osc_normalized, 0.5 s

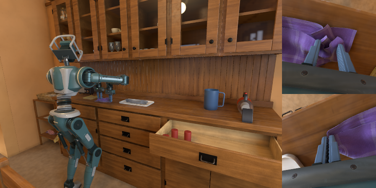R 403 -139 207, 0 0 -100, 11 99 0, 3. L 405 26 226, 0 0 -100, 0 100 0, 35. Base. Camera -829 -1259 599, 84 50 -20, 51 -86 -3

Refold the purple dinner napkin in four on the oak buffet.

[0.000, 0.000, 0.000, 0.000, 0.000, 0.000, 0.94, 0.000, 0.000, 0.003, 0.000, 0.000, 0.000, 0.55, 0.000, 0.000, 0.000]
